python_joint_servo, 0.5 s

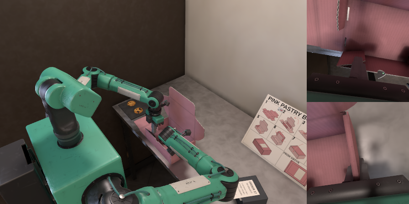R joints 71 8 -99 93 47 -81 94, 555 79 21, 39 -1 -92, -2 -100 0, 9. L joints 79 53 -95 110 83 -83 56, 511 268 84, -11 2 -99, -1 -100 -1, 0. Torso joints 658. Base. Camera -16 -638 1083, 41 68 -61, 83 -55 -7
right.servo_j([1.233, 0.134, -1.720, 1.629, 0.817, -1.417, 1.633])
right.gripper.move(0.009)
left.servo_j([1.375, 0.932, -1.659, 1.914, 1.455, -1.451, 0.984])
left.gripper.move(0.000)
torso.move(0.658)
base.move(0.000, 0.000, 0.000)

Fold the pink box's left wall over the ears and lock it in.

right.servo_j([1.227, 0.130, -1.740, 1.626, 0.774, -1.411, 1.654])
right.gripper.move(0.000)
left.servo_j([1.402, 1.257, -1.661, 2.192, 1.222, -1.309, 0.981])
